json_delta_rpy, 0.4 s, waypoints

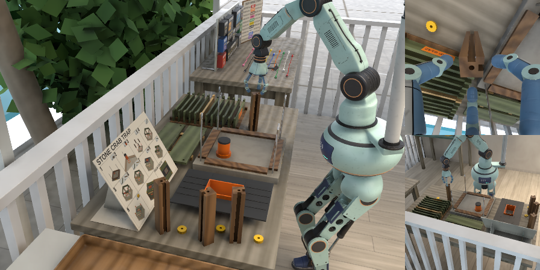R 322 -387 232, 1 0 -100, 44 90 0, 63, tips 0 -40 147, 34 19 146, -34 19 147. Base. Camera 692 1460 951, -5 -88 -47, -100 4 3

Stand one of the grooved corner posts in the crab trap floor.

{"arm": {"position": {"x": -0.5, "y": -1.9, "z": -71.0}, "rotation": {"roll": 0.2, "pitch": 0.2, "yaw": -0.3}, "index": {"index_x": 0.3, "index_y": 0.1, "index_z": 0.1}, "middle": {"middle_x": 0.0, "middle_y": 0.2, "middle_z": 0.2}}}
